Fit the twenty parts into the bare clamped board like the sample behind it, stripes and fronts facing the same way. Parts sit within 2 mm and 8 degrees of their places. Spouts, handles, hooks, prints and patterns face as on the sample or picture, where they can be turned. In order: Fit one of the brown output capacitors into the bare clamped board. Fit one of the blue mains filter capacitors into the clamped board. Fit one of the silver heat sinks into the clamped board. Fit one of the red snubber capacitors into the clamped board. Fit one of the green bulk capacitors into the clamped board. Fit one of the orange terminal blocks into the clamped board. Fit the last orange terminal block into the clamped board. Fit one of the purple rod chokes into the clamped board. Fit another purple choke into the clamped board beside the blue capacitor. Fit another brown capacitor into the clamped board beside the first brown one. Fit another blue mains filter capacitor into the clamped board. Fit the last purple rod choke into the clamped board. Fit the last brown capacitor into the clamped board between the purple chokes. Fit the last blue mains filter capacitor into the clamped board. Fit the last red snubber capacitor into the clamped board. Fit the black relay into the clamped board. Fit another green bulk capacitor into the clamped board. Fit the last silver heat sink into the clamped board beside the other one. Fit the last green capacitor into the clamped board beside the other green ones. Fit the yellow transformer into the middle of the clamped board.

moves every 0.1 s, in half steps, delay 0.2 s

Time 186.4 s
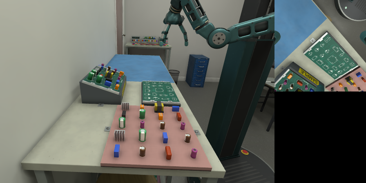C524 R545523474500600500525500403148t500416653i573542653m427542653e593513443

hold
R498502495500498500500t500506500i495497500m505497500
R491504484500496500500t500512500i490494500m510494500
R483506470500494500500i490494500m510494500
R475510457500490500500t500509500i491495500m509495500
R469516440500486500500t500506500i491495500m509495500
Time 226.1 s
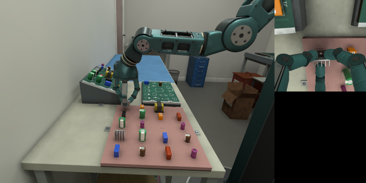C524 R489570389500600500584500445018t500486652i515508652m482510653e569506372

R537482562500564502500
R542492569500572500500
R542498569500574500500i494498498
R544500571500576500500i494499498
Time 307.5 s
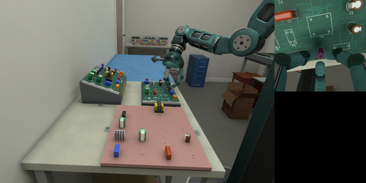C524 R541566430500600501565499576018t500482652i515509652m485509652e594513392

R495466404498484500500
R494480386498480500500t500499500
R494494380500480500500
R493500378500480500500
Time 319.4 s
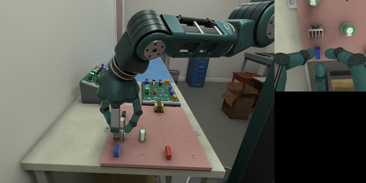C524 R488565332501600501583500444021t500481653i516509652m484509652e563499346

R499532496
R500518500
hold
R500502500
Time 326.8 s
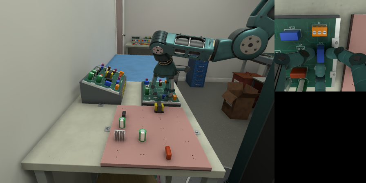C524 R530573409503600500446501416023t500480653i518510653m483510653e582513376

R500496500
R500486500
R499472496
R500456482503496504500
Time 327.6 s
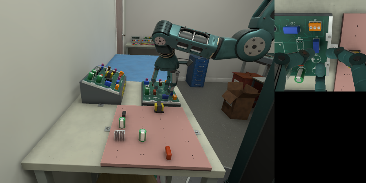C524 R529564405499600501448501414023t500480653i518510653m483510653e584514374

R489494388503478522500
R488498381498476518500
R485500377496474515500
R483500375495474511500
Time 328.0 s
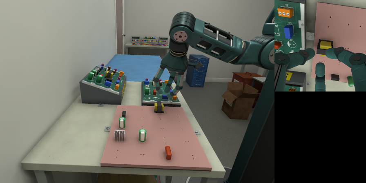C524 R526560382479598505463496407023t500480653i518510653m483510653e597518366

R485502375493474509500
R485504379493474505500
R484504385494476501500
R487510405499482492500
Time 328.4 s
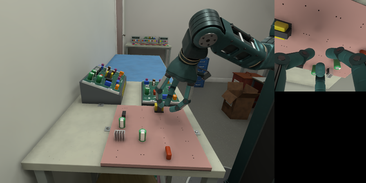C524 R523560355471596497482491402023t500480653i518510653m483510653e597518360

R488518425502486486500
R489524447503488481500
R493526463503492479500
R494526475505494477500
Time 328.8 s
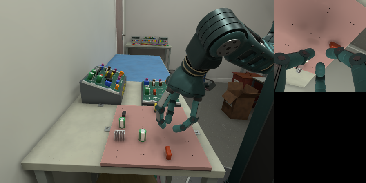C524 R521562337477597494493492401023t500480653i518510653m483510653e590515354

R496528484507496477500
R497530494507498481500
R500532498506500487500
R500528500
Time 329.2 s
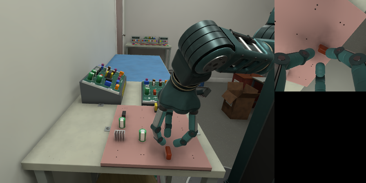C524 R520568331494600497497497400023t500480653i518510653m483510653e580510347

R500520500500500498500
R500510502
hold
hold
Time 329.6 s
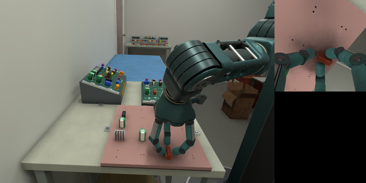C524 R520575330500600500497500400023t500480653i518510653m483510653e576508345

Rt500501500i499499500m501499500
Rt500506500i495497500m505497500
hold
Rt500506500i495497500m505497500
Rt500506500m501499500
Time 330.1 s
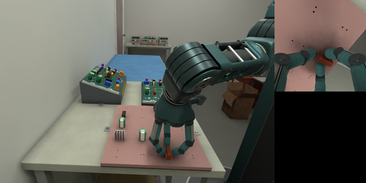C524 R520575331500600500497500400016t500484653i515508653m486508653e576508345

Rt500506500i499500499
Rt500502499i496498498m504498498
Rt500503497i491495495m509495495
Rt500506496i487493494m514492493
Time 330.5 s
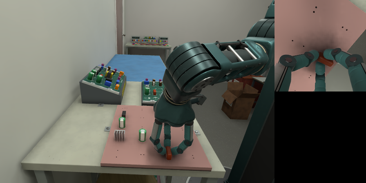C524 R520575331500600500497500400012t500489653i514508653m486508654e576508345

Rt500508496i487493493m514492493
hold
R500492500i487493493m513493493
R500478500t500506497i487493493m513493493
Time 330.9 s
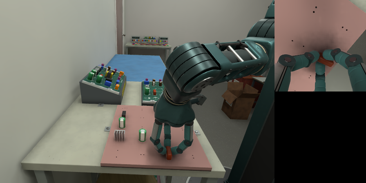C524 R520575331500600500497500400009t500489652i512507653m488507653e576508345

R501470504499500506500i487494494m513493493
R503470510496500515500i487494494m513493493
R506472517492500517500
R506470527494500517500i487494493m513494493
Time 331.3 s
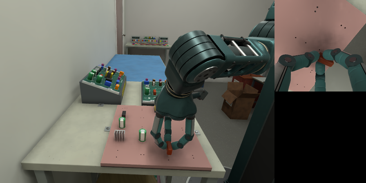C524 R520570331497600499497499400009t500489652i512507653m488507653e578509346

R507472539496500515500i487494493m513494493
R511476549497500510500i487494493m513494493
R513482569501500504500i487494493m513494493
R516488591505500493500i487494493m513494493
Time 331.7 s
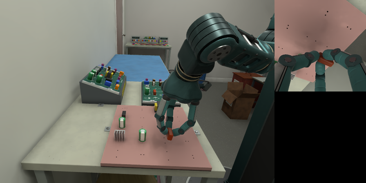C524 R522563340484599494498494400009t500489652i512507653m488507653e589515354

R519494608506500483500i487495493m513494493
R520498618505500475500i487495493m514494493
R521500622503500479500i487495493m514494493
R521500624503500490500i487495493m514494493
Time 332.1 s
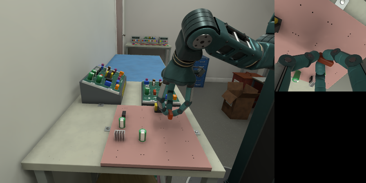C524 R526561363495600497498497400009t500489652i512507653m488507653e592516362

R523500624501500496500i487495493m514494493
R525500624500500498500i487495493m514494493
R523500622i487495493m514494493
R523500622i487495494m514494493
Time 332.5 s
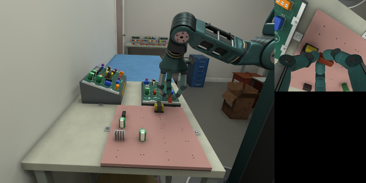C524 R531561387500600497497497400009t500489652i512507653m488507653e594517367

R523500624500500502500i487495494m514495493
R521500624i486495494m514495493
R520502618500500500500i486495493m514495493
R519504612i486495493m514495493
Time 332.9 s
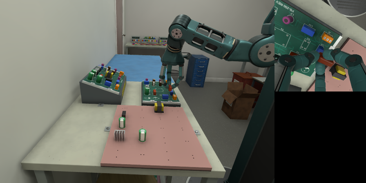C524 R537561417500600495497495400009t500489652i512507653m488507653e595517376

R518508601i486496493m514495493
R514516587i486496493m514495493
R511524565500500502500t500505497i486496493m514495493
R508532543i486496493m514495493
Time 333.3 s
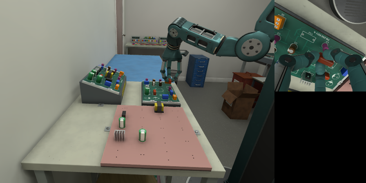C524 R541564440500600495498495400009t500489652i512507653m488507653e592515385

R503532524i486496493m514495492
R499526510i486496493m514495493
R500516502i486496493m514495493
Ri486496493m514495493
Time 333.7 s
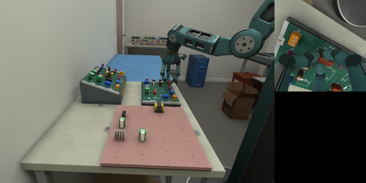C524 R542569446500600494497494400009t500489652i512507653m488507653e591514388

R500502498i486496493m514495493
Rt500505498i486496493m514495493
Ri486496493m514495493
Ri486496493m515495493
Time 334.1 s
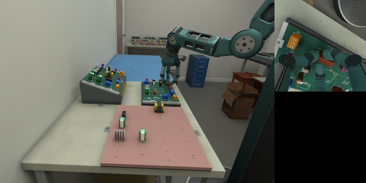C524 R542571446499600495497495400009t500489652i512507653m488507653e591514388

R498500500502502500500i486496493m515495493
R498504500i486496493m515495493
R500508500i486496493m515495493
R500510500i486496493m515495493
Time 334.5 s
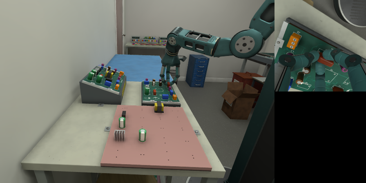C524 R542571446500600496497496400010t500489652i512507653m488507653e591514388

R502510500i486496493m515495493
R500510500i486496493m515495492
Ri486496493m515495492
Ri486496493m515495492
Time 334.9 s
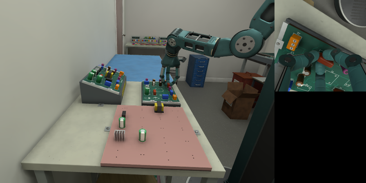C524 R542572447499600496497496400010t500489652i512507652m488507653e591514388

R501506496i486496494m514495493
Ri486496493m514495493
R501500496i486496493m514495493
R501492496i486496494m514495493
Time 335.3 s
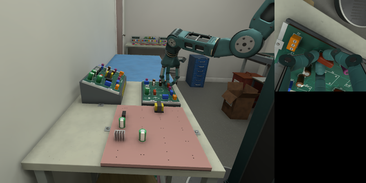C524 R542573447499600496497496400009t500489652i512507652m488507652e591514388

R499488496506500499500i486496494m514495493
R500490498514498498500i486496494m515495493
R500496498514498498500i485496493m515495493
R500500498508498499500i485496493m515495493
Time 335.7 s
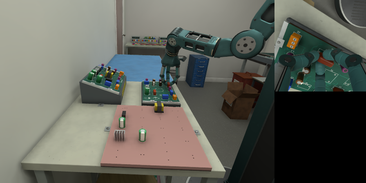C524 R542571446500600501497501400010t500489652i512507653m488507653e592514386

Rt500504498i485496493m515495493
Ri485497493m515495493
Ri485497493m515495492
R502500500500504502500i485497493m515495492
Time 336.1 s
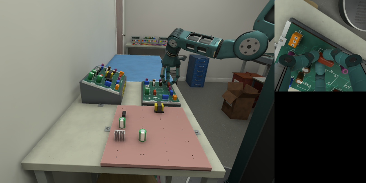C524 R542571446501600504498504400010t500489652i512507653m488507653e593515385

R502500500503510504500i485497493m515496492
R502504498505510503500i485497493m515496492
R500508498i485497493m515496493
R500512500i485497493m515496493
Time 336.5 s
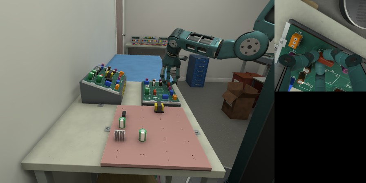C524 R542571446499600506493505400010t500489652i512507653m488507653e593515384

R500512500i485497493m515496493
R500510498i486497494m515496493
Ri486497494m515496493
Ri486497494m515496493
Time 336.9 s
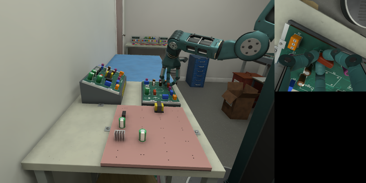C524 R542572446499600507492506401010t500488652i512507652m488507653e593515384

Ri486497494m515496493
Ri486497494m515496493
R500504498i486497494m515496493
R500496498i486497494m515496493
R499494496504494497500i486497494m515496493
R497496496511486494500i485497494m515496493
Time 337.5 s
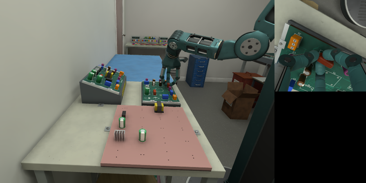C524 R542572446499600506492506400010t500489652i512507652m488507653e593515384

R498498498511486494500i485497493m515496493
R500498498506494497500i485497493m515496493
R500500500i485497493m515496493
Ri485497493m515496493
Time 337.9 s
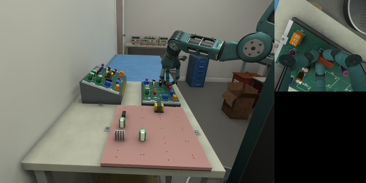C524 R541571446501599512500512401010t500489652i512507653m488507653e594516382

Ri485497493m515496493
Ri485497493m515496493
Ri485497493m515496492
R500500502496506501500i485497493m515496492
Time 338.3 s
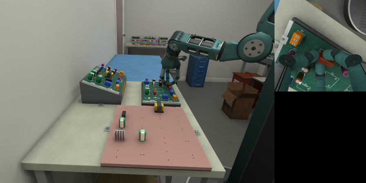C524 R542571446501599512500512401010t500489652i512507653m488507653e594516382

R500502502494510501500i485497493m515496492
R500506502496506501500i485497493m515496493
R500508500498502500500i485497493m515496493
R500510500i485497493m515496493
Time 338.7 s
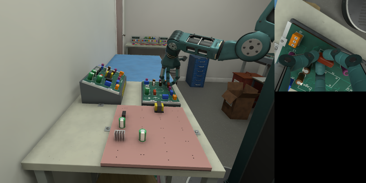C524 R542572446502600510496510401010t500489652i512507653m488507653e593515383

R500510500i485497493m515496493
Ri485497493m515496493
Ri485497493m515496493
Ri486497493m515496493
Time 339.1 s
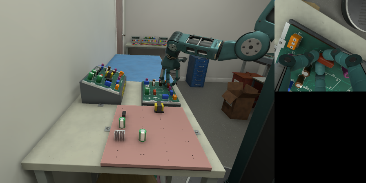C524 R542573446501600509496509401010t500489652i512507652m488507653e593515384

Ri486497493m515496493
Rt500503499i490498496m511498496
R500504498t500501500i497499499m503499499
R500502498t500499500i500500501m499500500
R500502498t500498500i501501500m499501500
R500500498t500498500i501501500m498501500
Rt500497500i502501499m498501500
R500496500t500493500i505503500m495503500
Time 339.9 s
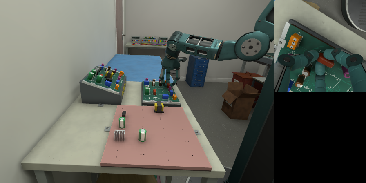C524 R542573446501600509496509401013t500487652i514508653m486508653e593515383

R500486500t500490500i509505499m492505499
R497474496t500491500i506504500m494504500
R485464482498496500500
R471460462498492498500
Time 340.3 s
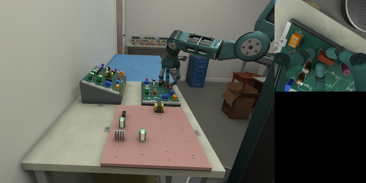C524 R542571446502600509496509401027t500479652i520511652m481511652e593515383

R453466438498488498500
R438476420498484498500
R431488411496480499500
R426496405494478501500
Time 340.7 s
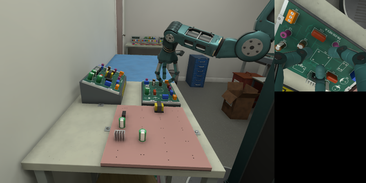C524 R532563433502600508505508400033t500475652i522513652m479512653e590515380

R426500403494480501500
R428500405496480499500
R426500405496480501500
R426500403496480501500
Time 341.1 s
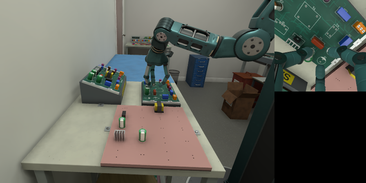C524 R518562414501600505518505402033t500475652i522513652m479512653e584514377

R426500405494480501500
R429502407494480501500
R433506412496480501500
R441512421496482501500
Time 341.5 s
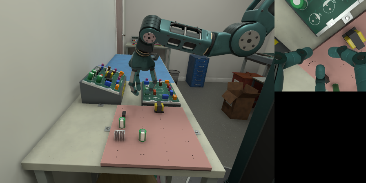C524 R501562393501600503534502406033t500475652i522513652m479512653e574509371

R451524434496486501500
R461534449496490503500
R475540467498492502500
R488540484
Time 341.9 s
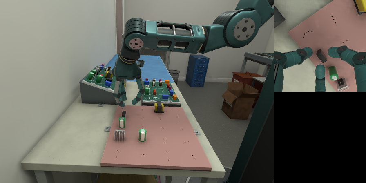C524 R489566377501600501545500411033t500475652i522513652m479512653e563502365

R495532495
R498522498
R500510500
hold
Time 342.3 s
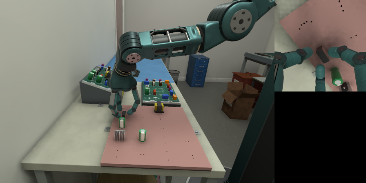C524 R486575373500600500547500412033t500475652i522513652m479512653e557498362

hold
Rt500503500i497498500m504498500
Rt500505500i496497500m505497500
hold
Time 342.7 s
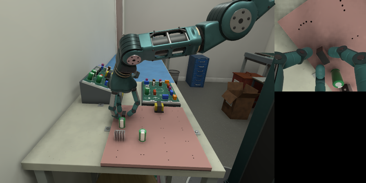C524 R486575373500600500547500412032t500476652i521512653m479512653e558498362

Rt500505500i495497500m505497500
Rt500505500i495497500m505497500
Rt500505500m505497500
Rt500500499i499500500
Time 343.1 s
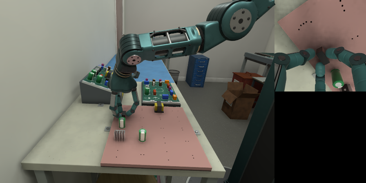C524 R486575373500600500547500412021t500481652i517510653m484509653e558498362

Rt500503498i495497497m505497497
R500502500t500505497i491495495m507496495
Rm506497496
R500496500
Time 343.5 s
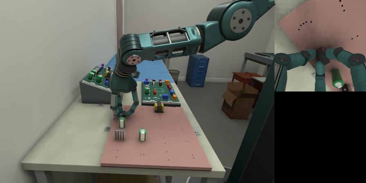C524 R486575373500600500547500412016t500483652i516509653m488507652e558498362

R500484500i492495496m504498498
R502472502500506500500i492495496
R507466509500524500500m504498498
R512468514500542500500
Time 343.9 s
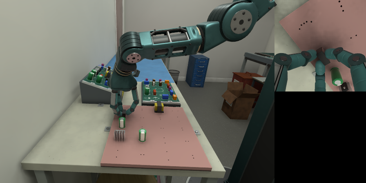C524 R487572373500600500546500411015t500484651i516509653m488507652e559499363

R519476520500560500500
R523488523500572500500
R526496525500576500500
R526498525500578502500
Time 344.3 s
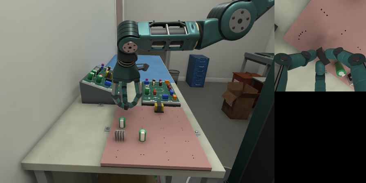C524 R490567377500600500512500401015t500484651i516509653m488507652e558498363

R526498525499578508500i492494496m504499498
R525498523500572514500i492494496m504499499
R525500521499566522500i492494496m504499499
R523502519498560529500i492494496m504499499
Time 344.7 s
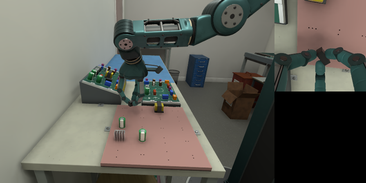C524 R496566383493600501449498414015t500484651i516509653m488507652e556497367

R523502519494556533500i492494496m504499498
R523500519493558537500i492494496m504499498
R525500521489562540500i492494496m504499498
R525502521483564539500i492493496m504500498
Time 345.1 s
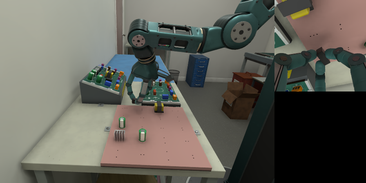C524 R500567387473596505422481441015t500484651i516509653m488507652e565504369

R525502523479564535500i492493496m504500499
R525502523474566530500i492493496m504500499
R526500525471568524500i492493496m504500499
R526500525468568519500i492493495m504500498
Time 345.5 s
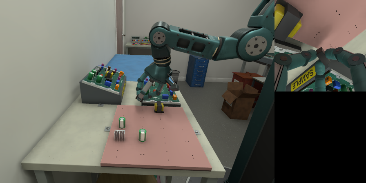C524 R505567391451587512413453487015t500484651i516509653m488507652e581513372

R526500525465566513500i492493495m504500498
R526500527463566507500i492493495m504500498
R526500527462568501500i492493496m504500499
R524500525463568495500i492493496m504500499
